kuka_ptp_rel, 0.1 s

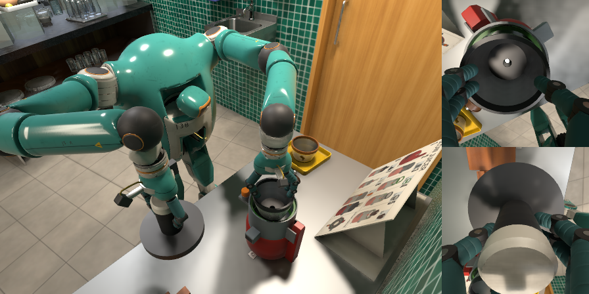R joints 95 73 -70 93 103 -97 -144, 476 -290 321, 0 1 -100, -99 -10 0, 43, tips 0 -30 145, 12 30 146, -12 30 146. L joints 105 18 -82 50 -77 88 -71, 543 -33 244, -1 0 -100, -56 -83 1, 68, tips 0 32 145, 12 -53 147, -12 -53 147. Torso joints 486. Base. Camera 827 -401 802, -60 46 -65, 64 76 -6

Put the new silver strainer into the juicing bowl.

R: GRIP(27.9)
L: PTP_REL {A1 -0.01, A2 -0.02, A3 0.00, A4 -0.05, A5 0.00, A6 0.00, A7 -0.04}
L: GRIP(126.1)
